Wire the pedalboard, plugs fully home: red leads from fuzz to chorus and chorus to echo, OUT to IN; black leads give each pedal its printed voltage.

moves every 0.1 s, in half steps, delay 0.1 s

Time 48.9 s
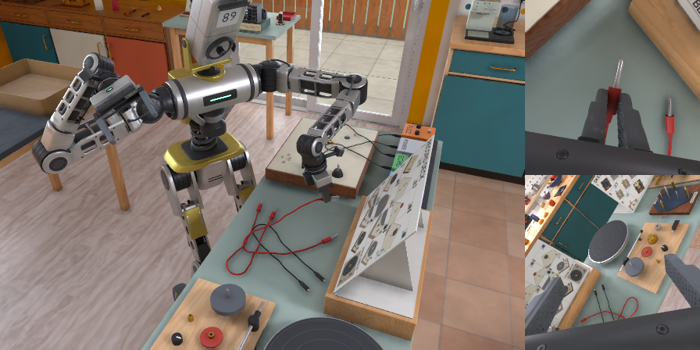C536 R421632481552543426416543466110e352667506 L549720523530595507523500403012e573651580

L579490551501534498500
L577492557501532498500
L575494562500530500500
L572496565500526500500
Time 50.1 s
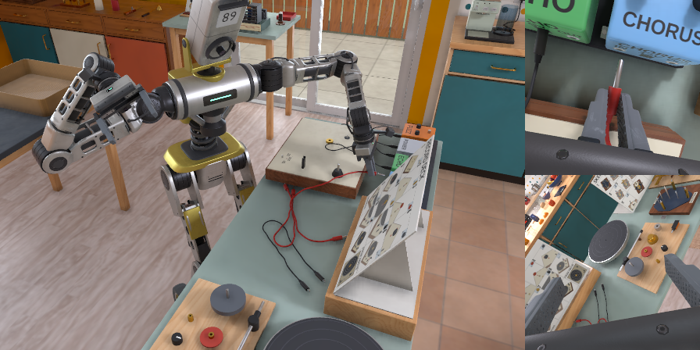C536 R421632481552543426416543466110e352667506 L593723562529595488463500407012e573654638

L501524503
L499514504
hold
hold
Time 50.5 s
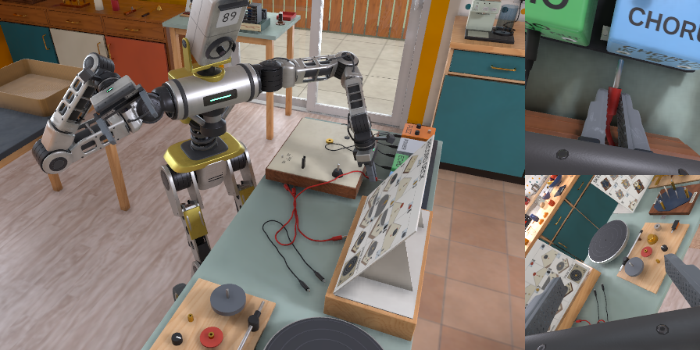C536 R421633481552543426416543466110e352667506 L595730562530595488462500407012e574654637

hold
L497506501
L500506500
L503506497
L506504496
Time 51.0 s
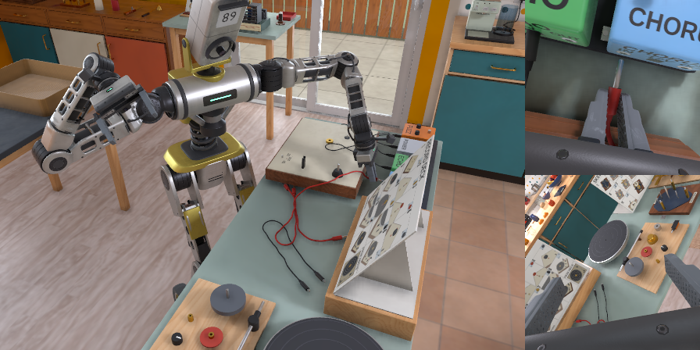C536 R421633481552543426416543466110e352667506 L595730562530595488462500407012e574655637

L506502496
L506502496
L508502496
L510500495
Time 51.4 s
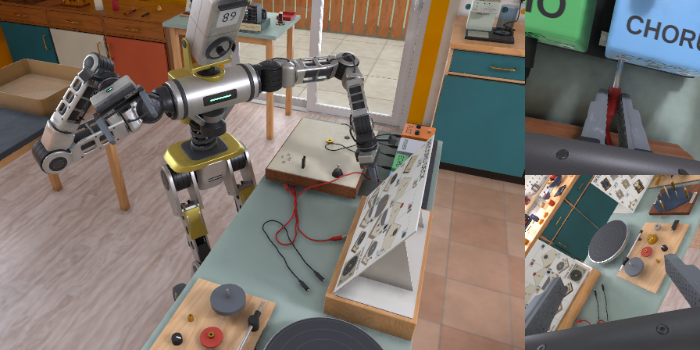C536 R421633481552543426416543466110e352666506 L597730561530595488462500407012e574655635

L513500494
L517502494
L512502496
L510502495
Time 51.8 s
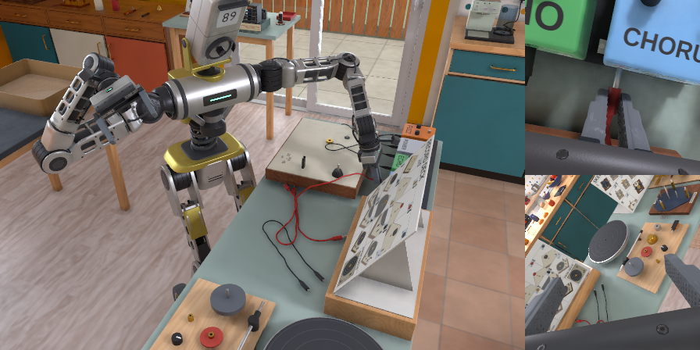C536 R421633481552543426416543466110e352666506 L599730560530595488462500407012e575655634

L513502494
L515502493
L513502494
L513502494
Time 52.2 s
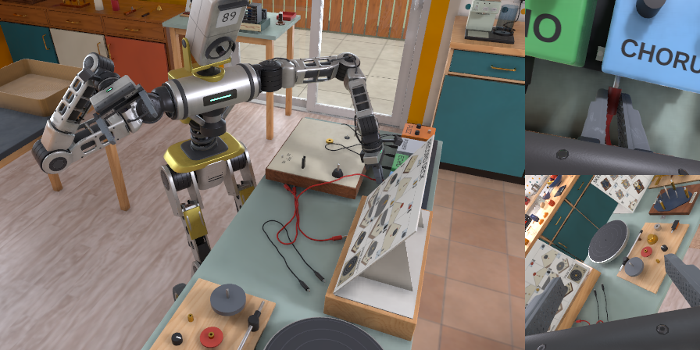C536 R421633481552543426416543466110e352666506 L601730559530595488462500407012e575655633

L517502494
L520502493
L522504491
Re501500498 L521502491e504492489
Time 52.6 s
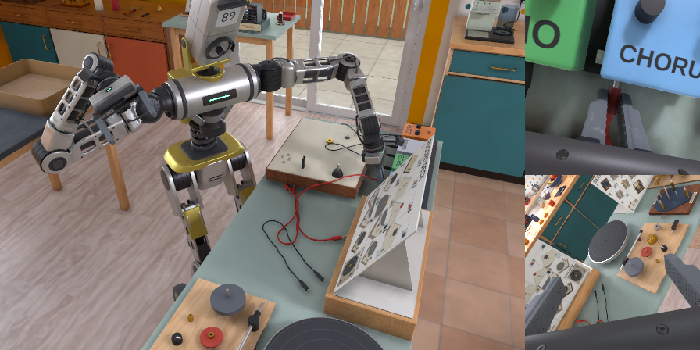C536 R421633481552543426416543466110e352667506 L602730559529595488462500407012e575655632

L515502493
L513502494
hold
hold
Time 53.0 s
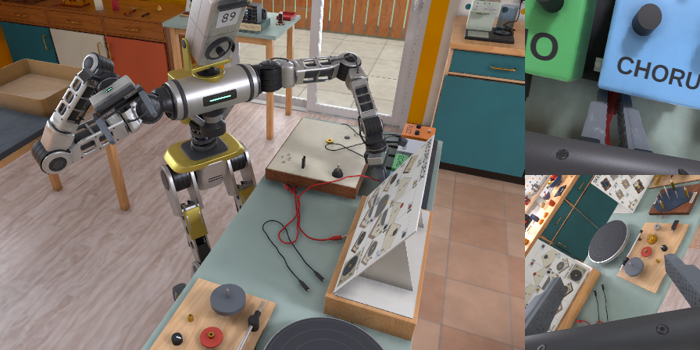C536 R421633481552543426416543466110e352666506 L604730558529595488462500407012e576654631

L505502498500500500500
L500502500500500500511
hold
hold
hold
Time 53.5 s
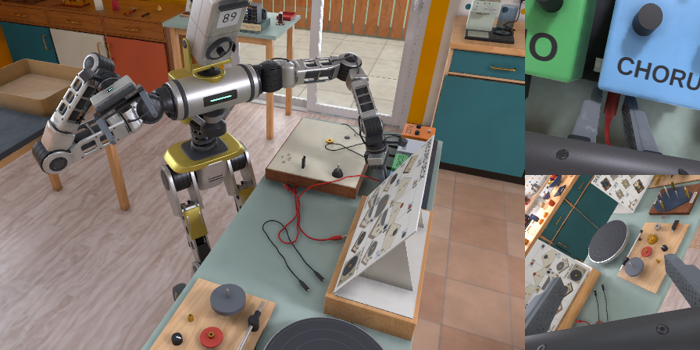C536 R421633481552543426416543466110e352667506 L604730558529595488462500407023e576654631

L497496501
L490478503
L482456504500498500503
L458450493498494499500
L435454480499488497500
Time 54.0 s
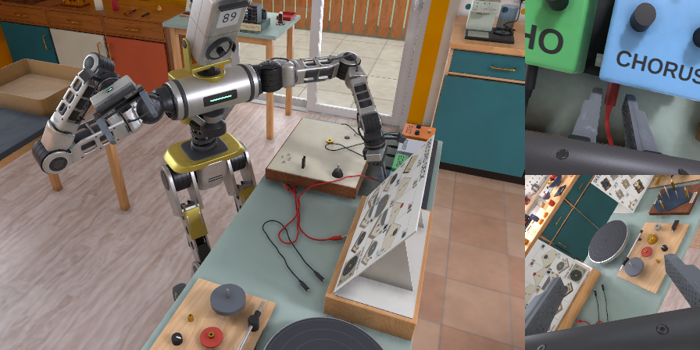C536 R421633481552543426416543466110e352666506 L602725559529595488463500407027e575653634

L421466466500484496500
L413476459498482493504
L412482456498480493500
L412482456500480496500e513482415
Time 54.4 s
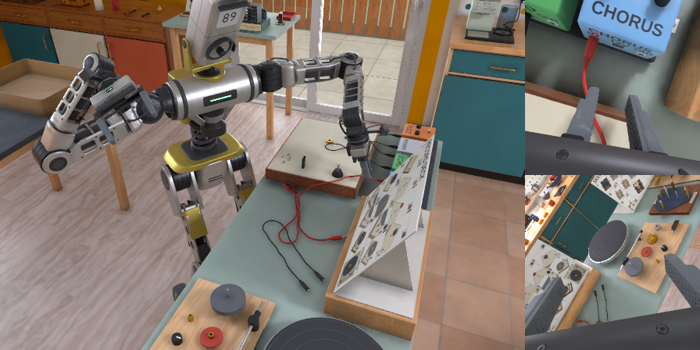C536 R421633481552543426416543466110e352666506 L585717552534594491473500404030e577652627

L411482458500480496500
L409480457498480493504
L409480457500480494500
L411482458500480496503
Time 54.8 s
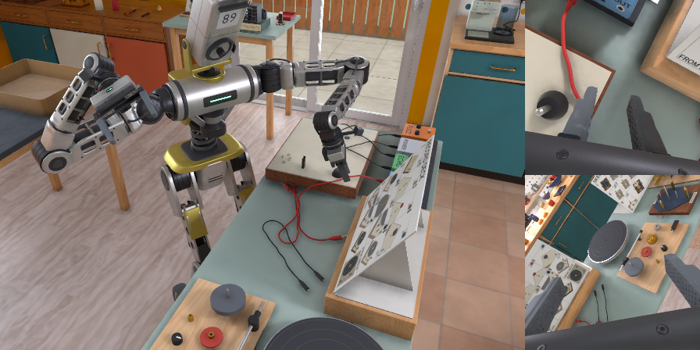C536 R421633481552543426416542466110e352666506 L565713542540592495488500401034e579648606

L412482456500480496500e470486386
L411482458500480494500e458486384
L419482461500482494500e454486400
L427484466500484496500e452472418
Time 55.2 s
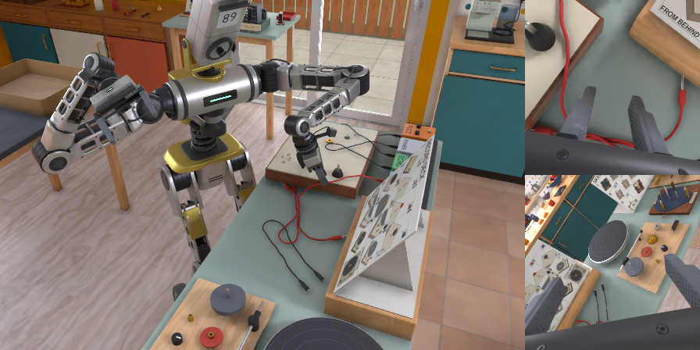C536 R421632481552543426416543466110e352666506 L545708532544590502504500400037e573646580

L446488473499488497500e457474439
L464492482501492498503e466476459
L484496492
hold
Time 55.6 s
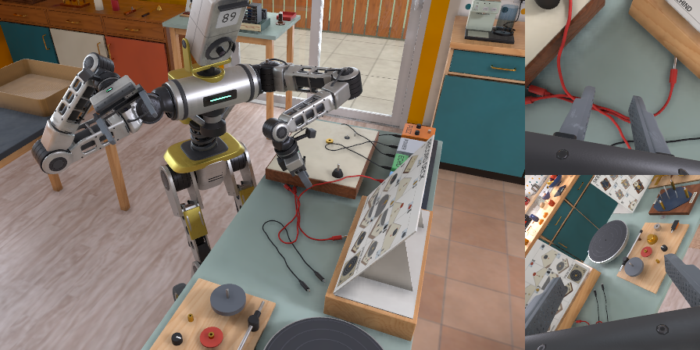C536 R421633481552543426416543466110e352666506 L533706526547588506513500401040e563640565

L500500500
hold
hold
hold
L513514483
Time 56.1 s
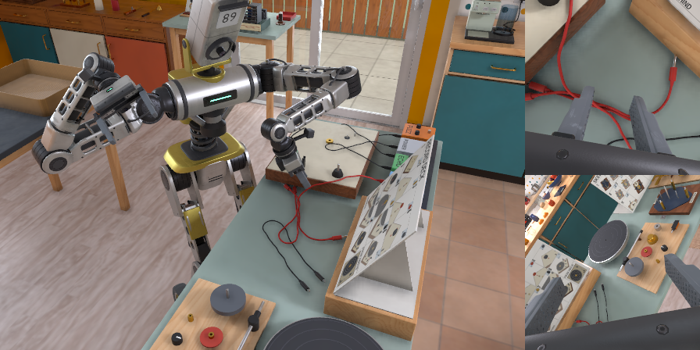C536 R421633481552543426416543466110e352666506 L532706526546588506513500401040e563640565

L526530465499498497500
L539544448500496494500
L545550436500498494500
L549556431500498494500
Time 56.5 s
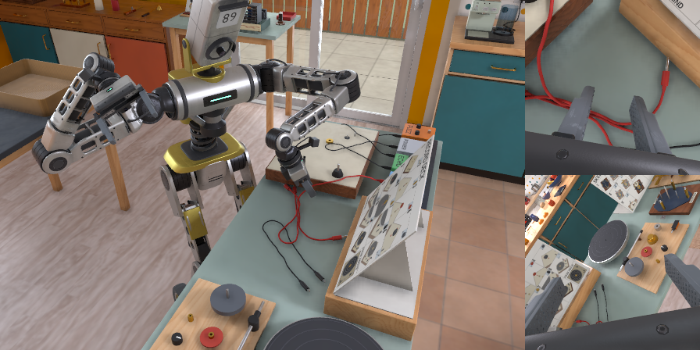C536 R421633481552543426416543466110e352666506 L538712519548587507515500401040e562643562

L550558429500496494500
L549554433500498494500
L542546439500498496500
L532534454499498497500
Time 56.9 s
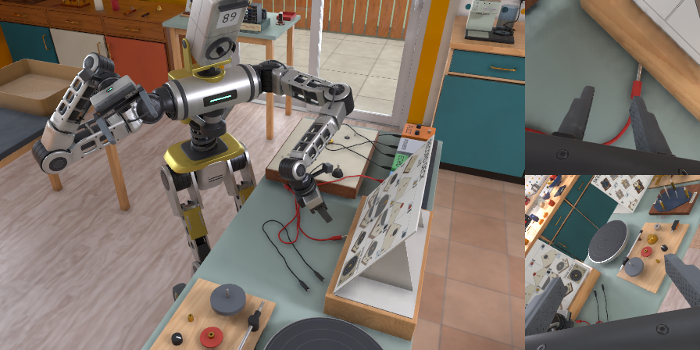C536 R421633481552543426416543466110e352666506 L549724504552585510517501402040e556652556

L522524470499500497500
L510512485
hold
L500500500
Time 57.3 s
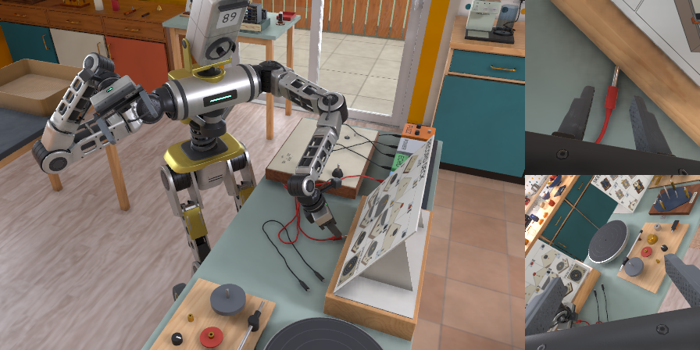C536 R421633481552543426416543466110e352666506 L554729497553584510519500402040e552656552

hold
L500502500500500500488
L504512500
L508524501500500500493
L506530502
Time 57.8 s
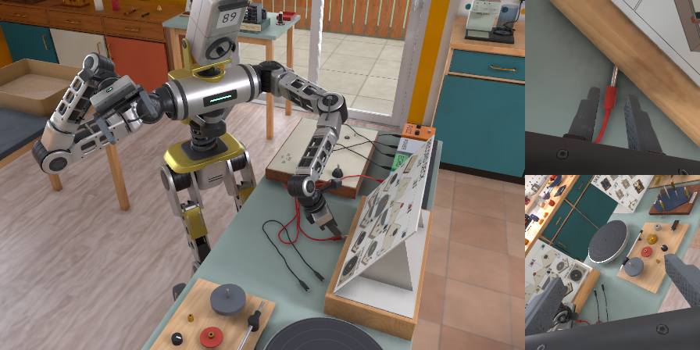C536 R421633481552543426416543466110e352666506 L554731496553584510518500402028e552657552

L504530501
L502524501
L500516500
L499508497
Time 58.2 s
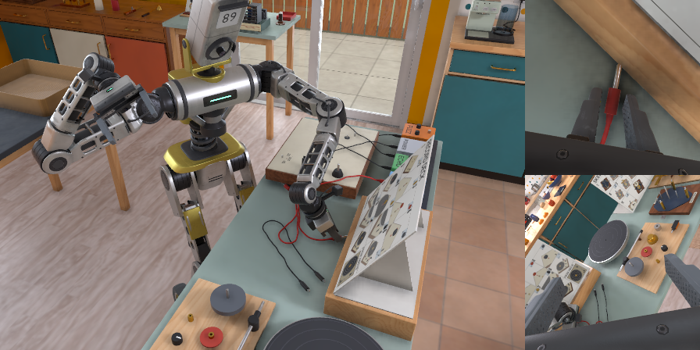C536 R421633481552543426416543466110e352666506 L555737497553584510518500402025e552661552

hold
L500500500
L500500500500500500475
hold
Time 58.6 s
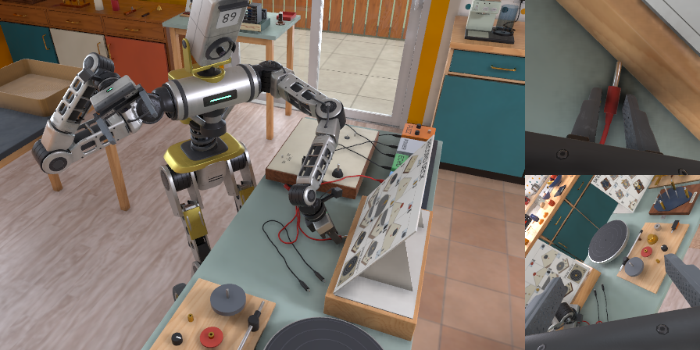C536 R421633481552543426416543466110e352666506 L555738497553584510518500402025e551661552

hold
hold
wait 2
L484484498
L469466497
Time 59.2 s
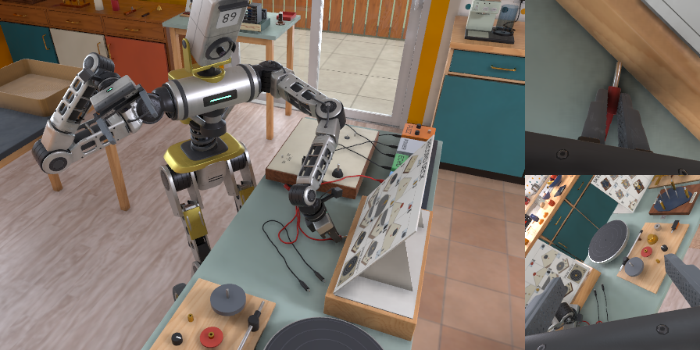C536 R421633481552543426416543466110e352666506 L555738497553584510518500402012e551661552

L467444503e498458495
L472426513500500500500e509450504
L474420531500502500500e522450517
L469424548501504498500e524450522
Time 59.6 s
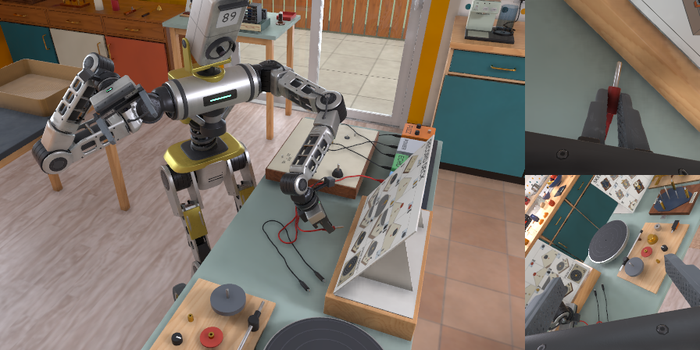C536 R421633481552543426416543466110e352667505 L549726497553584509518499402012e551653551

L467426554501506498500
L466426556502506501500
L466424556502504501500e511440523
L466426556503504499500e500426522
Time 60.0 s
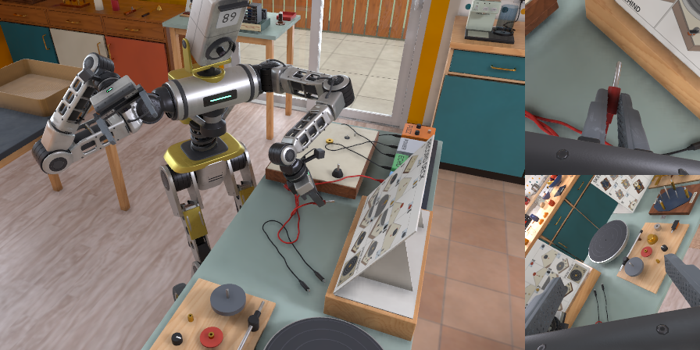C536 R421633481552543426416543466110e352667506 L542711507554584507514499401012e557643557

L467430554503504499500e493420523
L470436551502504501500e488422526
L476448540500504500500e486434525
L482462530e491458518
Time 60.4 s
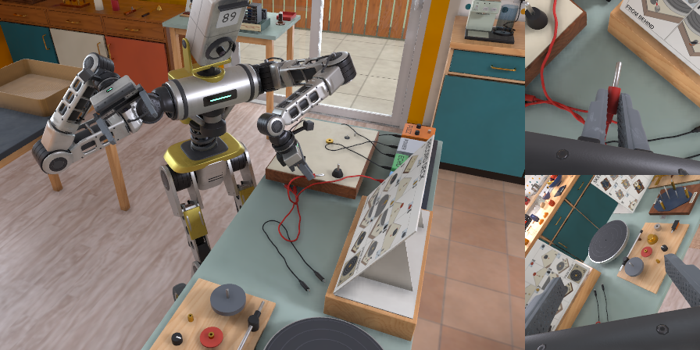C536 R421633481552543426416543466110e352667506 L535695519555583505510499400012e556626563

L490480515502500501500e496480509
hold
hold
hold
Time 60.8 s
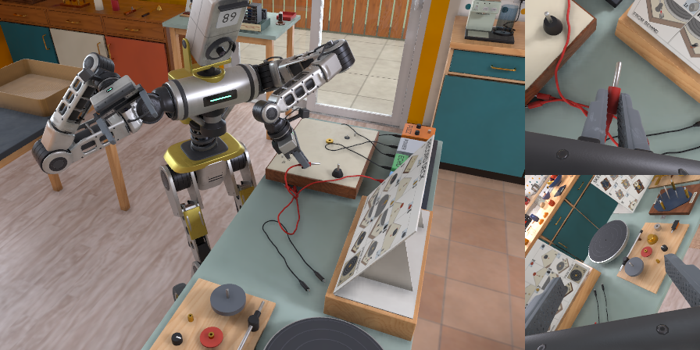C536 R421633481552543426416543466110e352666506 L532688524555583504509500400012e554620565

hold
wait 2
R511512483497494501496
R525524462494490500490
R534536442492484499500 L500500500
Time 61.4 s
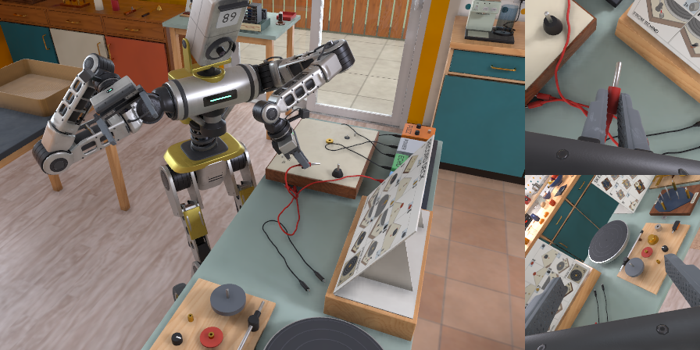C536 R422634480553543427417542464108e353668505 L532688524555583504509500400012e554620565

R542544433489480500493e519572511
R547548426488480498500
R548548424488478498493
R551550427488476498500
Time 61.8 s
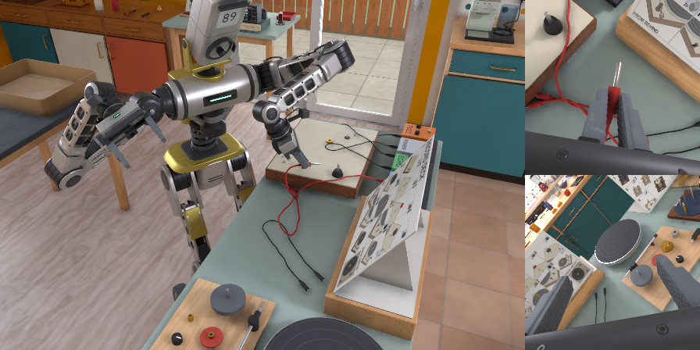C536 R432643465563537432423540450093e357682507 L532688524555583504509500400012e554620565

R557554434487476500492
R564560449489476500500
R572564467490474503494
R580564492493474508500
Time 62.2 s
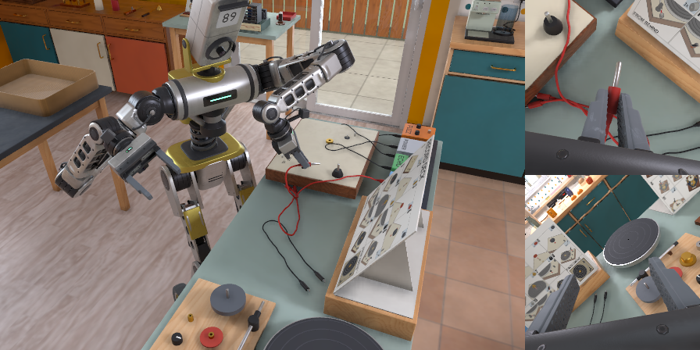C536 R445655451575532442434535433078e361691509 L532688524555583505509500400012e554620565

R583562512496476511496
R582560531499478515500
R580560543499480515496
R578558549498482516500
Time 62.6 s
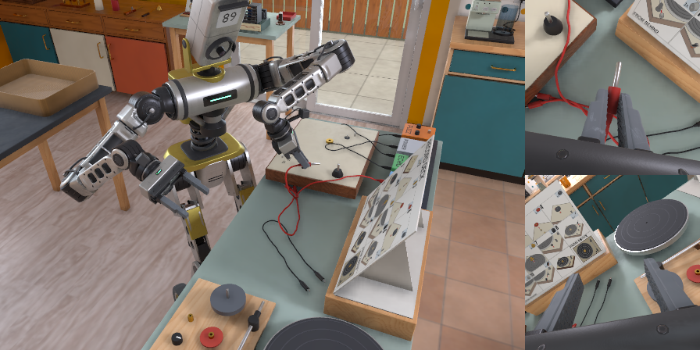C536 R463669453582537456445528421068e366692505 L532688524555583505509500400012e554620565

R579556551500482517495
R577556550500484517500
R576556548498484516496
R576556548497482518500
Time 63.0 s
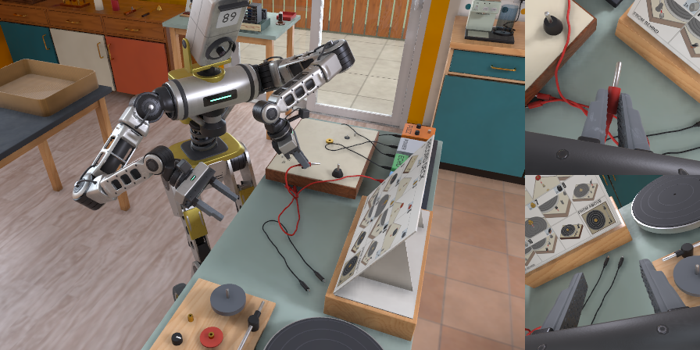C536 R480682464582547466453520414059e377696499 L532688524555583505509500400012e554620565

R576558548497482518496
R576556548496484516500
R575556550496484516496
R576556548496486518500
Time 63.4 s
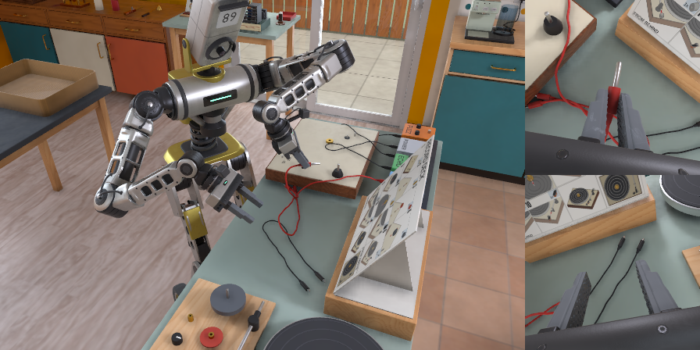C536 R497695475579557475463512408051e392701496 L532688524555583505509500400012e554620565

R576556548496486518495
R574558547496484516500
R569562543496486516500
R557564536495490513500
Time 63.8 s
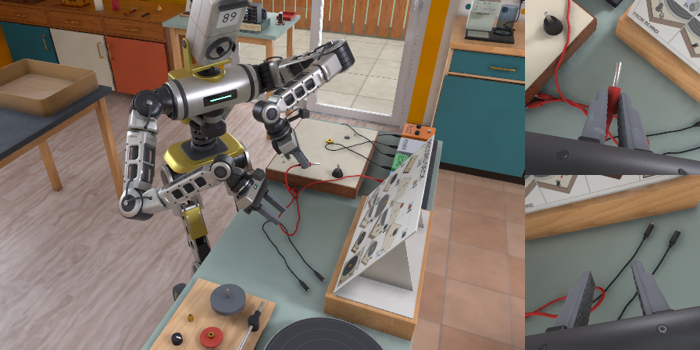C536 R514708486573566482473505404042e409704497 L532688524555583505509500400012e554620565

R543560527496492509500
R524552515
R507538505500498500497
R498522499500500500497
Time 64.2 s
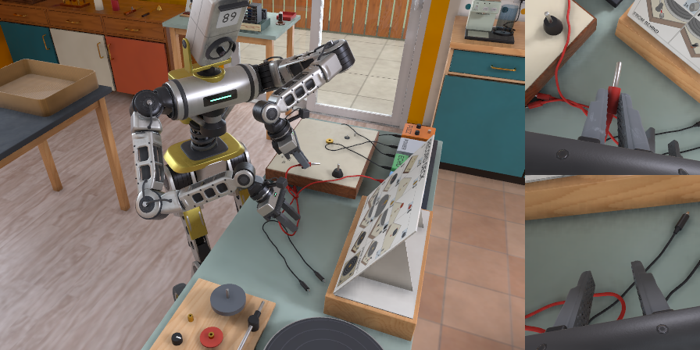C536 R524720492569571485478500402042e418707500 L532688524555583505509500400012e554620565

R498506499500500500500
hold
hold
R500500500
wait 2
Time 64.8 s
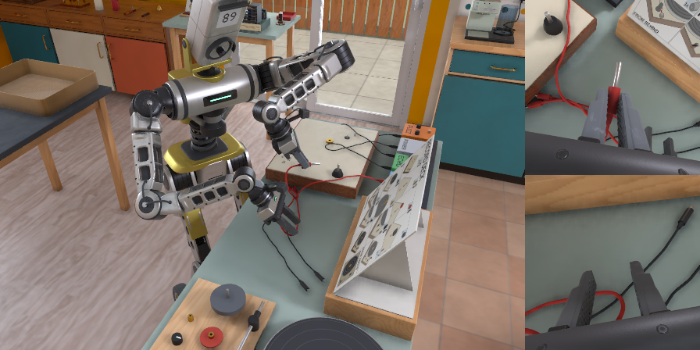C536 R524724492569571485479500402039e417708501 L532688524555583505509500400012e554620565

R491500501502502507496
R480498503504504517487
R472496507506506524500
R469500508507508528496
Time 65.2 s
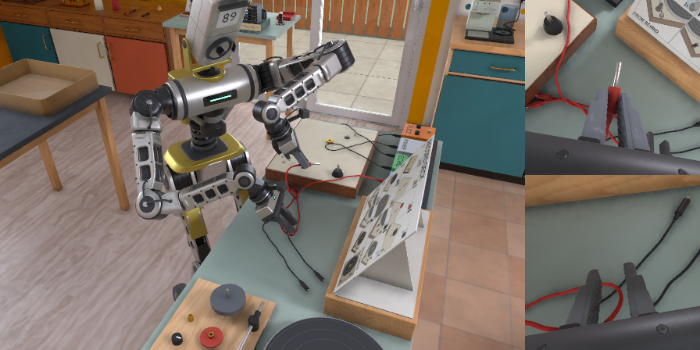C536 R521724493562577485477500403026e418707500 L532688524555583505509500400012e554620565

R476518506508508524500
R487536501506506517500
R496540499503502510500
R503534499
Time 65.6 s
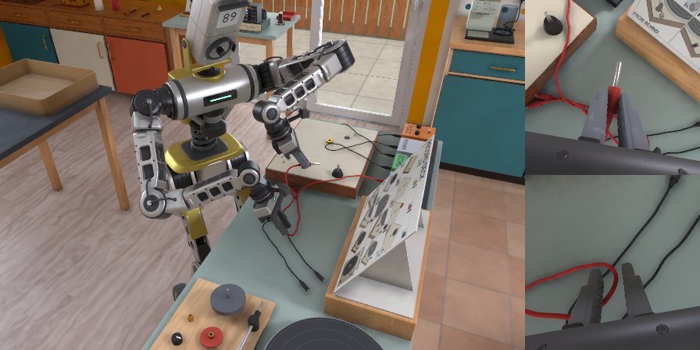C536 R516729493549586486472500404022e422705499 L532688524555583505509500400012e554620565

R503520499
hold
hold
R500498500500500500478
hold
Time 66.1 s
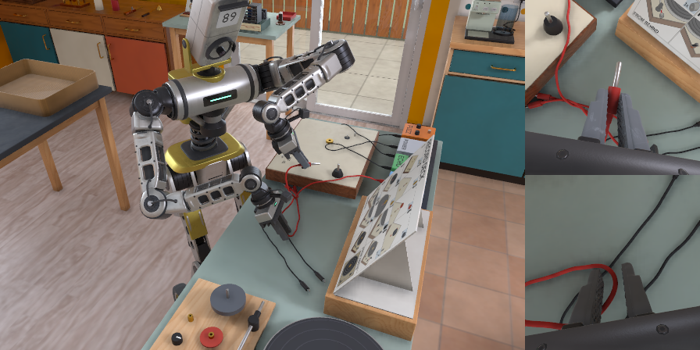C536 R517732493548586486472500404022e421706499 L532688524555583505509500400012e554620565

hold
hold
hold
hold
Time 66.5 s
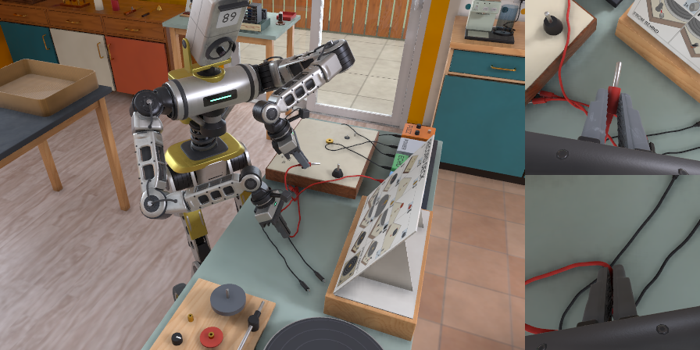C536 R517732493548587486472500404004e421706499 L532688524555583505509500400012e554620565

R492488486499502497500
R483474472
R477468464500504496500
R474470460498504495500
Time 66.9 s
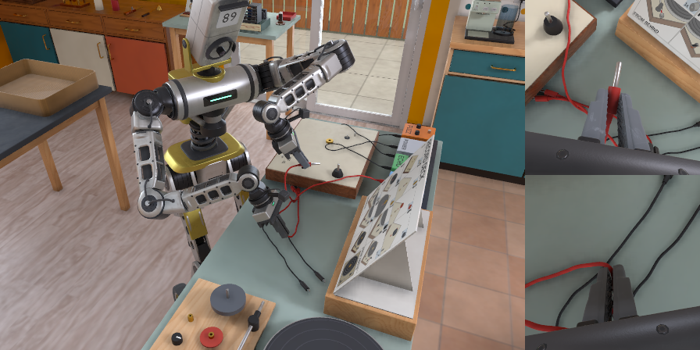C536 R515729490549586485471500404004e420705498 L532688524555583505509500400012e554620565

R471474457498504495500
R469478456498504495500e469496492
R467484458498504495500
R467488458500504496500
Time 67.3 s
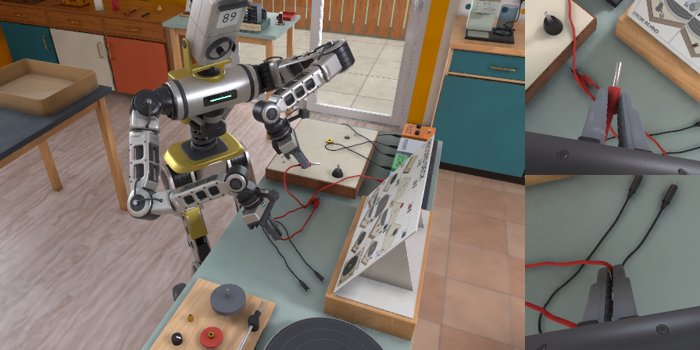C536 R509723481552583482468500405004e413703495 L532688524555583505509500400012e554620565

R466488455499504497500
R466490455499502497500
R465492457498502495500
R465492457498504495500
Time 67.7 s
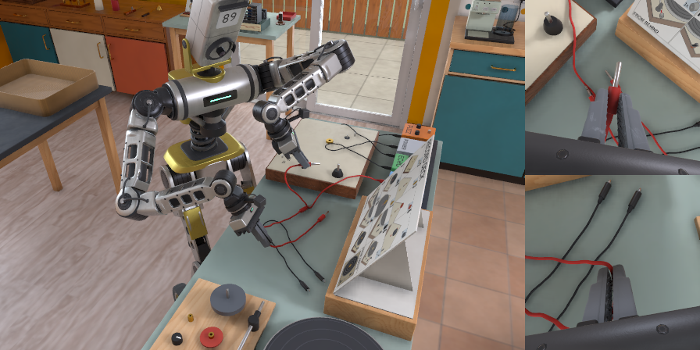C536 R501721471554582480466500406004e405701494 L532688524555583505509500400012e554620565

R465492457499504497500
R466492455499504497500
R472492462
R476494472499502497500
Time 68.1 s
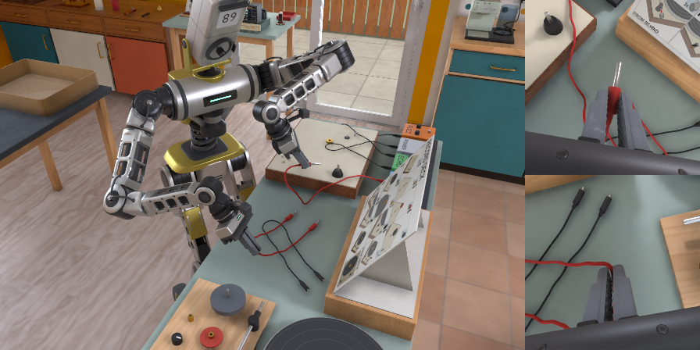C536 R494719461556580478463500407004e398699493 L532688524555583505509500400012e554620565

R487496484
hold
hold
R500524500499500497500 L519510507500504500500
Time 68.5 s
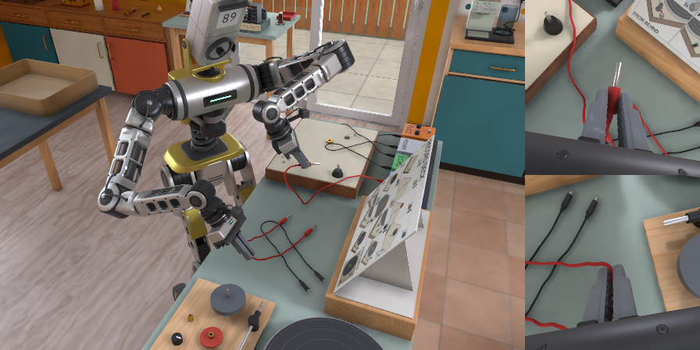C536 R491718457557579477462500407004e395698493 L532688524555583505509500400012e554620565

R503548499 L541520516500508500500
R502562501499500497500 L564528522500510500500
R502562501499500497500 L577532527500512500500
R500554500499500497500 L582536531500514500500
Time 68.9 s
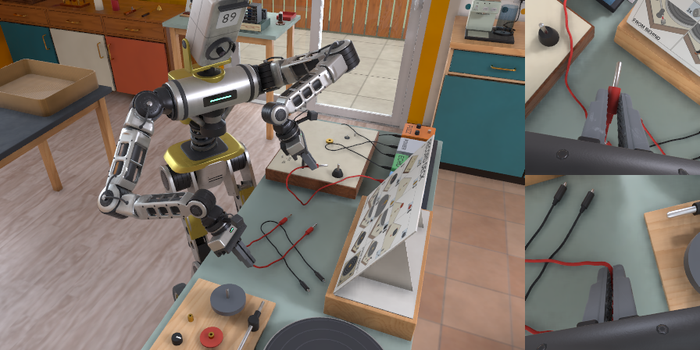C536 R491727457558578476462500407004e393701495 L540692527555583502503500400012e561622571

R500540500499500497520 L584538532500514500500
R500522500 L586538532500514500500e543524580
L585538534500514500500e540528588
L580536543500516500500e539552600
